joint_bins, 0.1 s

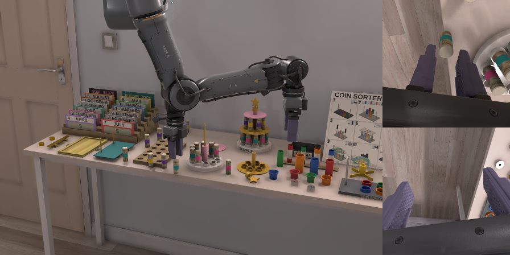R joints 13 -4 -21 89 6 -103 16, 483 -87 287, 0 0 -100, 0 100 0, 94. L joints -22 43 -57 105 -3 -58 36, 76 192 87, 0 0 -100, 56 83 0, 29. Torso joints 785. Base. Camera 309 -1626 824, -9 94 -32, 100 9 -1

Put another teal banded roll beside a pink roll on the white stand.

128 128 128 128 128 128 128 255 129 126 127 124 129 130 127 79 128 128 128 128
